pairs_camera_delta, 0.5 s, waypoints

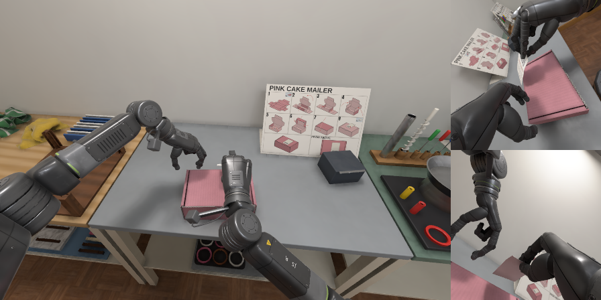R 10 41 601, -2 -12 99, -1 -99 -12, 0, tips 14 39 124, 23 49 125, 6 51 124, -10 43 56, -22 42 51. L -124 50 667, -9 75 65, -96 12 -26, 52, tips 15 -13 125, 24 -80 126, 7 -80 125, -10 -41 66, -21 -39 60. Base. Head -3 39. Camera 1381, 0 -75 -67

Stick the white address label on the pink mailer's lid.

R: position x=-29 y=+15 z=+12 rotation rx=-0.2 ry=+0.3 rz=+0.3 thumb thumb_x=+2 thumb_y=+14 thumb_z=-5 index index_x=-1 index_y=-8 index_z=-3 middle middle_x=+0 middle_y=-6 middle_z=-3 ring ring_x=+0 ring_y=+0 ring_z=+0 little little_x=+0 little_y=+0 little_z=+0 | L: position x=+0 y=+0 z=+0 rotation rx=+0.0 ry=+0.0 rz=+0.0 grip=-1 thumb thumb_x=+0 thumb_y=-1 thumb_z=+0 middle middle_x=+0 middle_y=+1 middle_z=+0 ring ring_x=+0 ring_y=+0 ring_z=+0 little little_x=+0 little_y=+0 little_z=+0 | base forward=+0 left=+0 turn_left=+0.0
